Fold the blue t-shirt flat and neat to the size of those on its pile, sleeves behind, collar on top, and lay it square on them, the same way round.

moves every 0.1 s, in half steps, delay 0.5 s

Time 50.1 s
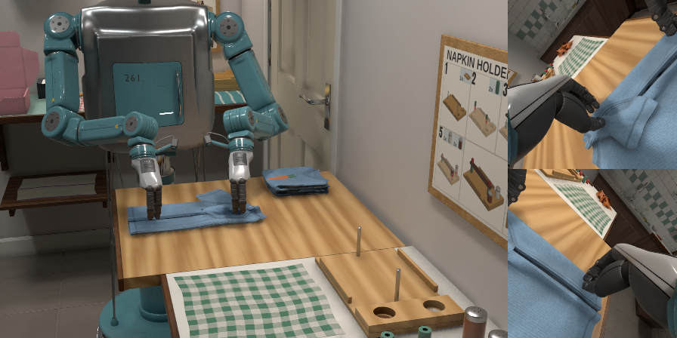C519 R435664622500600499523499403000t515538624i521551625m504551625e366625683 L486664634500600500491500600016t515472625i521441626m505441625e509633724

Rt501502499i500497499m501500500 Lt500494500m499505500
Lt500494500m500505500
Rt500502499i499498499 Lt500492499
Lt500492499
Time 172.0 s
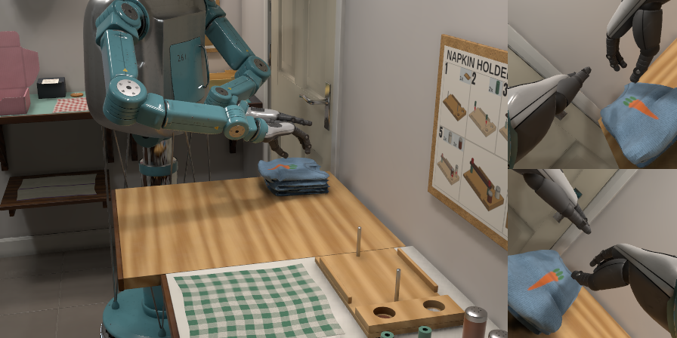C519 R523645676542588522578453540043t563556611i524617618m504612628e419595634 L516645706547588499412547501027t556396574i527356597m504352609e496608776

R500510500m500504496 L500508500t499500500
R502524499t497502499 L500524500e483520506
R502536499t499501499 L501536502e472532511
R502544499 L500544504e467532512
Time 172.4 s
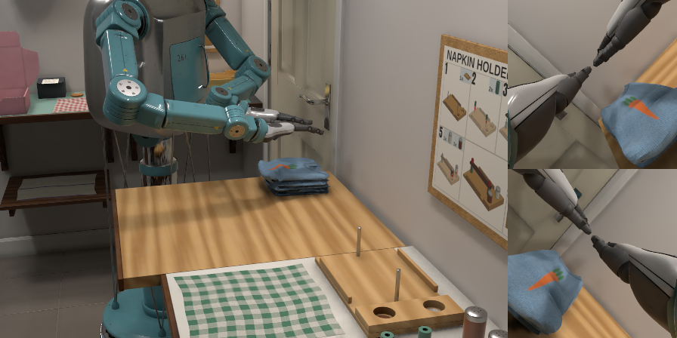C519 R523645676542588522578453540028t559602575i526641600m504649606e419595634 L516645706547588499412547501028t556396574i527356597m504350606e496608776

R502548499t501500500 L502548503e472524508
R502550499 L501550502
R502550499 L501548502
R502548499 L501548502
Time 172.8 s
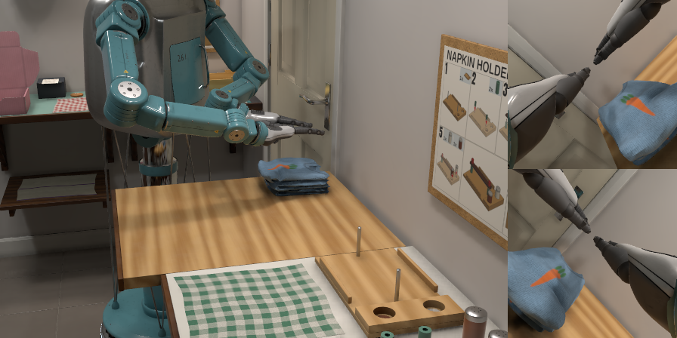C519 R524649676542588522578453540030t556604574i527643597m504653602e420598636 L517649706547589499411547501028t555396574i527356597m504350606e493611777

R502544499t498501500 L501544502
R502538499 L499538503
R502534499 L500532500
R500530500t501500500 L500530500
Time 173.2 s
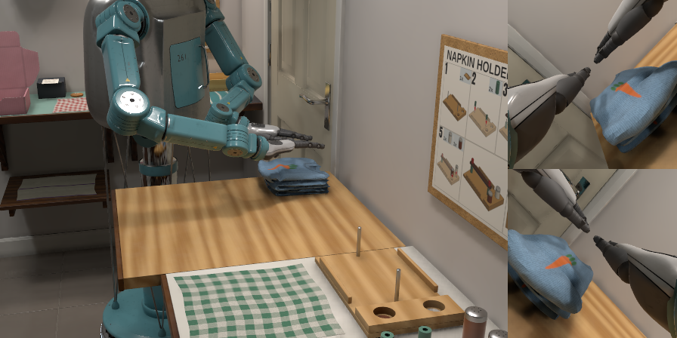C519 R524659676542588522578453540030t557603574i527643597m504653602e420606642 L517659707547588499412547501028t555396574i527356597m504350606e488615778

R500526500 L500526500
R500522500 L500522500
R500518500t499500500 L500518500
R500514500 L500514500
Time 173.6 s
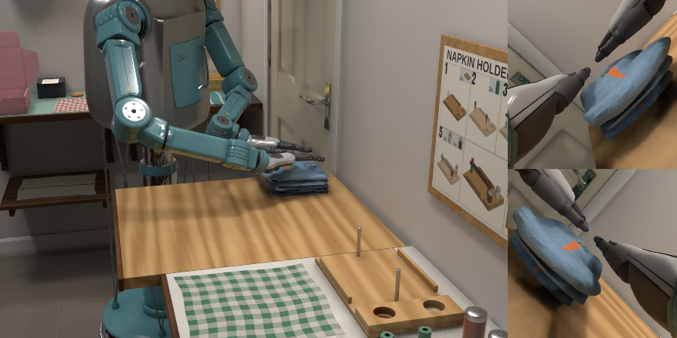C519 R524668676542588522578453540029t555604574i527643597m504653602e420612648 L517668707547588499412547501028t555396574i527356597m504350606e484617777

R500510500t499500500 L500510500
R500506500t498501500 L500506500m500501500
R500504500t499501500 L498504501m500497496
hold
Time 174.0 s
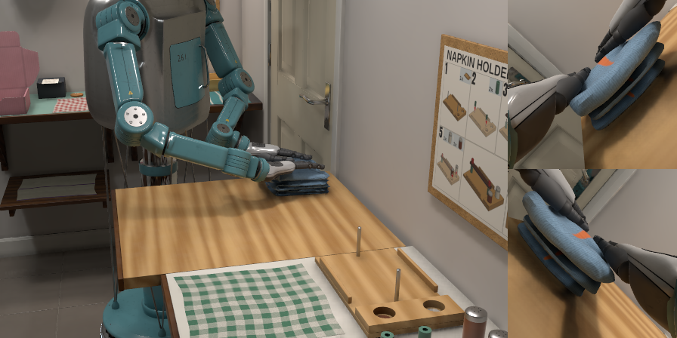C519 R524673676542588522578453540030t557603574i527643597m504653602e421615652 L517673707547588499412547501028t555396574i527356597m504350606e482617776

Rt501500500 L500502500m500494493
hold
Rt499500500 Lm500501500
Lm501500500
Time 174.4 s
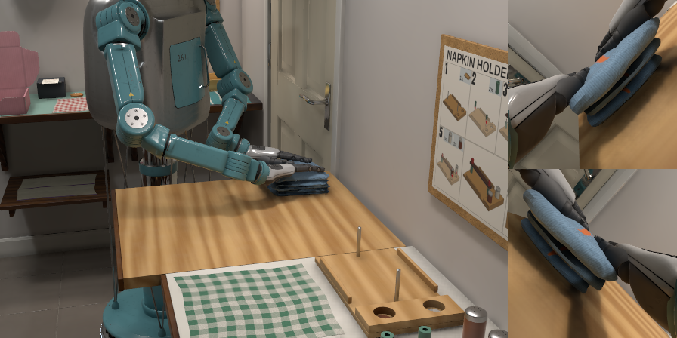C519 R524674676542588521578453540029t556604574i527643597m504653602e421616653 L517674707547588499412547501027t555396574i527356597m504352608e481618776

Lm500501500
Lm500496494
Rt501499501
Lm500495493
